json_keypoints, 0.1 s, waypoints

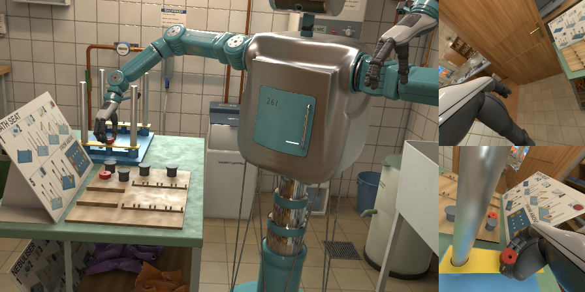R 328 -601 85, -3 17 -99, 98 18 0, 30, tips 15 24 124, 21 69 125, 4 69 125. L 354 360 474, 1 0 -100, -97 26 -1, 96, tips 15 12 123, 21 -106 124, 4 -106 125. Base. Camera 1266 641 610, -75 -58 -33, -63 77 8
{"right": {"points": [331.9, -620.7, 203.3, 303.3, -605.1, 85.1, 352.6, -596.2, 84.9], "thumb": [14.9, 24.1, 124.2], "index": [21.2, 69.0, 125.4], "middle": [3.8, 69.4, 124.9]}, "left": {"points": [353.8, 360.4, 594.2, 298.4, 375.1, 473.9, 410.5, 345.2, 474.5], "thumb": [15.2, 12.0, 123.1], "index": [21.2, -105.7, 124.2], "middle": [4.1, -106.2, 125.3]}, "base": [0.0, 0.0, 0.000]}

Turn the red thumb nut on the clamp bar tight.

{"right": {"points": [331.6, -619.5, 203.5, 310.7, -604.3, 84.9, 345.5, -597.1, 85.0], "thumb": [14.9, 27.1, 124.2], "index": [21.2, 67.0, 125.4], "middle": [3.8, 68.4, 124.9]}, "left": {"points": [354.2, 360.0, 594.6, 298.0, 375.4, 474.7, 410.0, 345.6, 474.4]}, "base": [0.1, 0.2, 0.001]}
